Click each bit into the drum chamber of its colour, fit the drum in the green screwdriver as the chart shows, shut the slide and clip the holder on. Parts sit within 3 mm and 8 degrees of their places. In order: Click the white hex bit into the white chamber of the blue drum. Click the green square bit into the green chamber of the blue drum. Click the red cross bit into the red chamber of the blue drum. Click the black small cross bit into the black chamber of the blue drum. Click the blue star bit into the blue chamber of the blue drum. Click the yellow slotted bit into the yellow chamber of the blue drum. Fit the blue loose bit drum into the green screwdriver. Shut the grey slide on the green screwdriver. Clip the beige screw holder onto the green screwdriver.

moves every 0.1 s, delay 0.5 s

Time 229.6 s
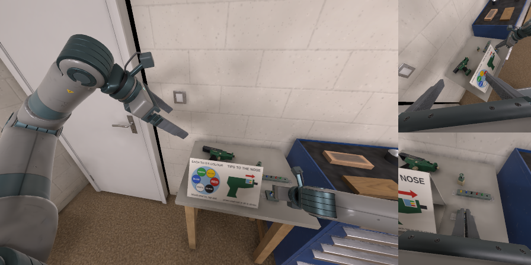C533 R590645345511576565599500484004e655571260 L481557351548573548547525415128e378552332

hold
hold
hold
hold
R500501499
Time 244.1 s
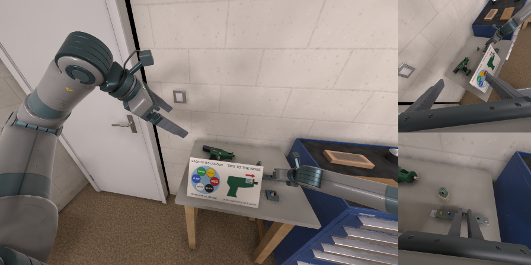C533 R608650371511574566599500484015e652572265 L481556351548573548547524415128e379551332

hold
hold
hold
R500496499
R500491499
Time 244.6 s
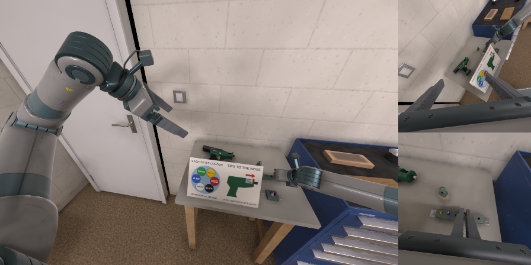C533 R608651372511574566599500484005e652573265 L481556351548573548547525415128e379551332

R499479497
R498469491
R493472474e509484487
R490481456
R486493442
R486498439e513505470
R487500446e510505475
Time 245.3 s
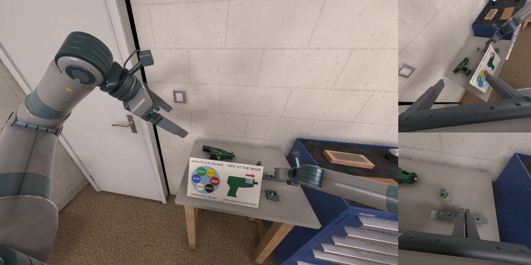C533 R607644370511574566599500484004e653570264 L481556351548573548547524415128e379551332

R490501458e507502482
R493500474
hold
hold
hold
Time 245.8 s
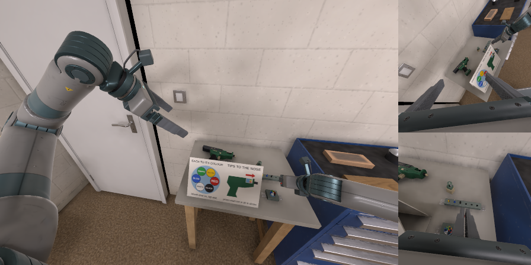C533 R602641349511574566599500484004e658569254 L481556351548573548547525415128e379551333

hold
R493499500
R486499501
R480500503
R479501503
R483504502
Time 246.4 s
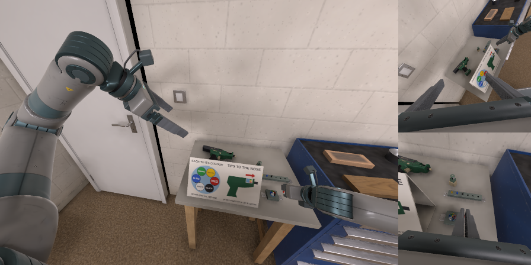C533 R601641345511574566599500483004e659569251 L481556351548573548547524415128e379551332

R489506501
R495508499
R498508499
R500508499
R500508499
